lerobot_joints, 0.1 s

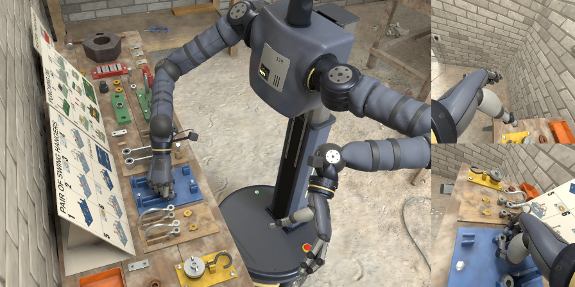R joints 52 23 -70 92 54 -53 16, 519 45 17, -9 13 -99, 65 76 4, 7, tips 18 31 106, 18 62 108, 7 44 66, -10 42 59, -21 40 53. L joints 70 105 -76 136 35 -69 156, 447 483 247, 78 -13 -61, -4 -99 15, 96, tips 15 12 123, 21 -106 124, 4 -106 125, -13 -107 122, -28 -104 102. Torso joints 739. Base. Camera 864 797 1025, -41 -60 -69, -84 54 3
{"right_j1.pos": 51.9, "right_j2.pos": 22.8, "right_j3.pos": -70.1, "right_j4.pos": 92.0, "right_j5.pos": 54.0, "right_j6.pos": -53.3, "right_j7.pos": 15.8, "right_grip.pos": 7, "right_thumb_x.pos": 17.9, "right_thumb_y.pos": 31.2, "right_thumb_z.pos": 106.1, "right_index_x.pos": 18.0, "right_index_y.pos": 61.8, "right_index_z.pos": 108.1, "right_middle_x.pos": 6.5, "right_middle_y.pos": 43.9, "right_middle_z.pos": 66.2, "right_ring_x.pos": -9.7, "right_ring_y.pos": 42.1, "right_ring_z.pos": 58.8, "right_little_x.pos": -21.4, "right_little_y.pos": 40.5, "right_little_z.pos": 53.2, "left_j1.pos": 69.9, "left_j2.pos": 105.0, "left_j3.pos": -75.5, "left_j4.pos": 136.1, "left_j5.pos": 35.2, "left_j6.pos": -68.6, "left_j7.pos": 156.1, "left_grip.pos": 100, "left_thumb_x.pos": 15.0, "left_thumb_y.pos": 12.0, "left_thumb_z.pos": 123.1, "left_index_x.pos": 21.1, "left_index_y.pos": -105.7, "left_index_z.pos": 124.2, "left_middle_x.pos": 4.0, "left_middle_y.pos": -106.2, "left_middle_z.pos": 125.3, "left_ring_x.pos": -12.6, "left_ring_y.pos": -106.9, "left_ring_z.pos": 121.5, "left_little_x.pos": -28.2, "left_little_y.pos": -104.4, "left_little_z.pos": 102.2, "t1.pos": 738.8, "forward.pos": 0.0, "left.pos": 0.0, "turn_left.pos": 0.0}

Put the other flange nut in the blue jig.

{"right_j1.pos": 51.7, "right_j2.pos": 22.8, "right_j3.pos": -70.2, "right_j4.pos": 91.5, "right_j5.pos": 54.2, "right_j6.pos": -53.0, "right_j7.pos": 15.4, "right_grip.pos": 0, "right_thumb_x.pos": 18.1, "right_thumb_y.pos": 33.2, "right_thumb_z.pos": 104.2, "right_index_x.pos": 18.4, "right_index_y.pos": 57.3, "right_index_z.pos": 106.3, "right_middle_x.pos": 6.5, "right_middle_y.pos": 44.3, "right_middle_z.pos": 65.3, "right_ring_x.pos": -9.7, "right_ring_y.pos": 42.4, "right_ring_z.pos": 58.1, "right_little_x.pos": -21.2, "right_little_y.pos": 41.4, "right_little_z.pos": 52.9, "left_j1.pos": 69.9, "left_j2.pos": 104.8, "left_j3.pos": -75.5, "left_j4.pos": 136.1, "left_j5.pos": 35.2, "left_j6.pos": -68.7, "left_j7.pos": 156.1, "left_grip.pos": 100, "left_thumb_x.pos": 15.0, "left_thumb_y.pos": 12.0, "left_thumb_z.pos": 123.1, "left_index_x.pos": 21.1, "left_index_y.pos": -105.7, "left_index_z.pos": 124.2, "left_middle_x.pos": 4.0, "left_middle_y.pos": -106.2, "left_middle_z.pos": 125.3, "left_ring_x.pos": -12.6, "left_ring_y.pos": -106.9, "left_ring_z.pos": 121.5, "left_little_x.pos": -28.2, "left_little_y.pos": -104.4, "left_little_z.pos": 102.2, "t1.pos": 738.6, "forward.pos": 0.2, "left.pos": 0.0, "turn_left.pos": 0.0}
